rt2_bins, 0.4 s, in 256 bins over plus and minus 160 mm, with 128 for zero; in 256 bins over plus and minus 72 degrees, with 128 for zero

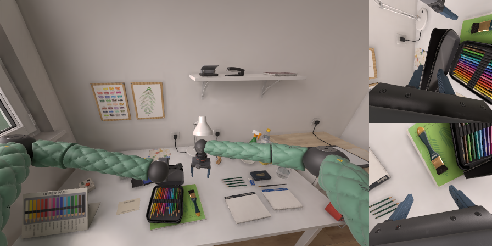R 775 0 124, -9 0 -100, -4 100 0, 90. L 691 196 241, 75 9 -66, -66 -7 -75, 36. Base. Camera 156 16 790, 89 13 -43, 14 -99 0

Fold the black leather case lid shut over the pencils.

0 128 128 128 128 128 128 47 79 122 106 128 129 128 154 128 128 128
